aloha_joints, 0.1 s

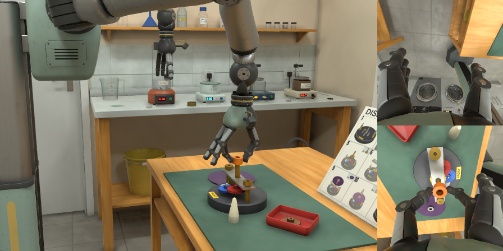R joints 102 38 -123 106 -64 4 -24, 491 -218 992, -4 -1 -100, -100 1 4, 25, tips 0 -23 144, 23 78 145, 0 20 147, -23 84 143. L joints -20 129 8 116 -59 26 -137, 441 429 1165, 0 0 -100, 0 -100 0, 126, tips 0 76 145, 23 -74 147, 0 -74 147, -23 -74 147. Torso joints 874. Base. Camera 59 -1200 1320, 28 94 -22, 96 -28 1
[-0.351, 2.256, 0.147, 2.022, -1.021, 0.448, -2.386, 1.00, 0.000, 0.076, 0.145, 0.023, -0.074, 0.147, 0.000, -0.074, 0.147, -0.023, -0.074, 0.147, 1.777, 0.655, -2.150, 1.842, -1.115, 0.073, -0.412, 0.20, 0.000, -0.023, 0.144, 0.023, 0.078, 0.145, 0.000, 0.020, 0.147, -0.023, 0.084, 0.143, 0.874, 0.000, 0.000, 0.000]

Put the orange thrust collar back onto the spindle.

[-0.354, 2.257, 0.148, 2.019, -1.020, 0.448, -2.386, 1.00, 0.000, 0.076, 0.145, 0.023, -0.074, 0.147, 0.000, -0.074, 0.147, -0.023, -0.074, 0.147, 1.772, 0.668, -2.151, 1.859, -1.099, 0.033, -0.407, 0.08, 0.000, -0.018, 0.143, 0.023, 0.082, 0.143, 0.000, 0.012, 0.144, -0.023, 0.091, 0.139, 0.874, 0.000, 0.000, 0.000]
